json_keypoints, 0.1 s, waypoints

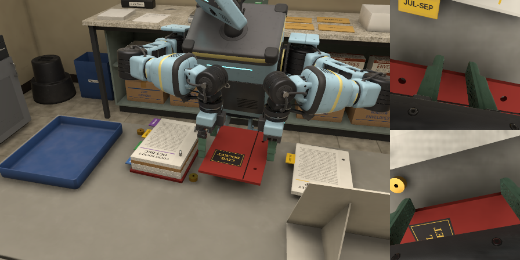R 503 17 77, -1 -4 -100, -100 1 1, 110. L 495 209 75, 0 2 -100, 100 -1 0, 29. Base. Camera 1283 239 632, -80 -27 -53, -32 95 -1
{"right": {"points": [504.0, 22.1, 196.5, 568.1, 16.7, 76.1, 438.1, 18.2, 77.0]}, "left": {"points": [494.8, 205.9, 194.9, 520.1, 208.6, 75.1, 470.7, 209.0, 74.8]}, "base": [0.0, 0.0, 0.000]}

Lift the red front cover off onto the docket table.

{"right": {"points": [501.8, 26.4, 161.9, 566.6, 24.7, 41.8, 436.6, 27.0, 42.0]}, "left": {"points": [494.5, 201.4, 160.8, 518.7, 202.0, 40.8, 469.5, 202.2, 40.9]}, "base": [-0.2, 0.2, 0.000]}
